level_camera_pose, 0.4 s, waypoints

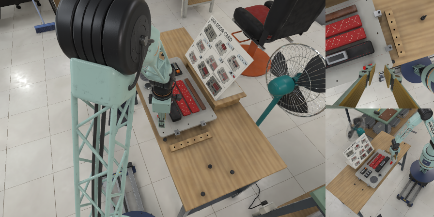R -1 926 559, 0 100 0, -9 0 -100, 35. Base. Camera 1036, 0 82 57, 100 0 0
R500731390500600500491500400035 B500500500

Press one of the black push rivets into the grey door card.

R502731382500600500446499416035
